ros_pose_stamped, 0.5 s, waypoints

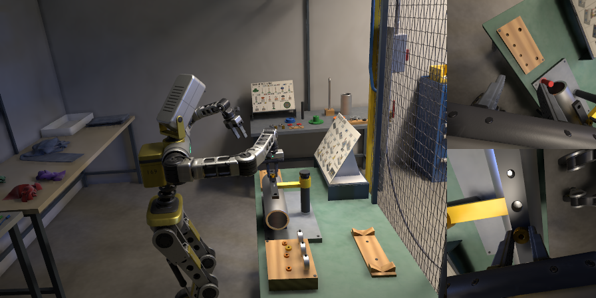R 495 -19 1004, 1 0 -100, -100 7 -1, 26. L 392 340 1099, 41 0 -91, 55 -80 25, 56. Base. Camera 202 -1639 1775, 4 94 -35, 99 -8 -10
right_pose: {position: {x: 0.4950, y: -0.0187, z: 1.0039}, orientation: {x: -0.682, y: 0.731, z: -0.003, w: 0.001}}
right_gripper: {position: 0.0258}
left_pose: {position: {x: 0.3921, y: 0.3396, z: 1.0993}, orientation: {x: 0.927, y: 0.311, z: 0.198, w: 0.067}}
left_gripper: {position: 0.0559}
base: {forward: 0.0000, left: 0.0000, turn_left: 0.000}

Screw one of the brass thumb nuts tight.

right_pose: {position: {x: 0.4946, y: -0.0178, z: 1.0041}, orientation: {x: -0.707, y: 0.707, z: -0.002, w: 0.001}}
right_gripper: {position: 0.0398}
left_pose: {position: {x: 0.3920, y: 0.3398, z: 1.0993}, orientation: {x: 0.927, y: 0.311, z: 0.198, w: 0.067}}
base: {forward: 0.0001, left: 0.0000, turn_left: 0.000}
